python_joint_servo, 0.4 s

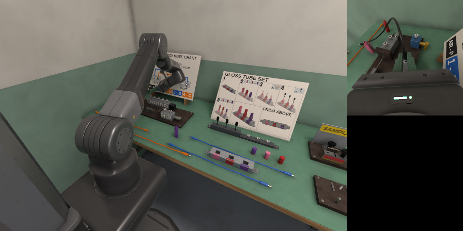R joints -13 72 40 61 86 -113, 667 309 108, -32 82 -47, 93 36 0, 10. Torso joints 489. Base. Camera -140 -344 562, 72 43 -54, 50 -87 -2
arm.servo_j([-0.228, 1.256, 0.702, 1.065, 1.504, -1.977])
arm.gripper.move(0.010)
torso.move(0.489)
base.move(0.000, 0.000, 0.000)

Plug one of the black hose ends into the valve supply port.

arm.servo_j([-0.225, 1.281, 0.692, 1.080, 1.506, -1.990])
arm.gripper.move(0.000)
